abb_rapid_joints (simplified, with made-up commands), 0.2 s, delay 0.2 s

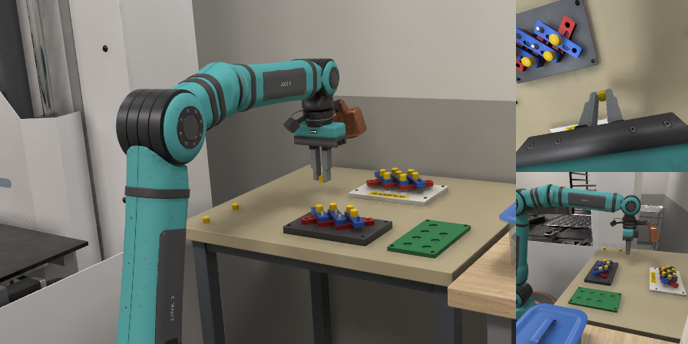R joints -17 9 86 0 84 5, 721 203 87, 0 1 -100, -21 98 1, 15. Camera -495 -1001 549, 63 74 -25, 74 -66 -8
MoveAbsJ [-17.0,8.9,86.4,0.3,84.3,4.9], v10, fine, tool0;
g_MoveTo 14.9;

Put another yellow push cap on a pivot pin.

MoveAbsJ [-10.2,0.6,96.8,0.1,82.6,-1.9], v300, fine, tool0;
g_MoveTo 0.0;
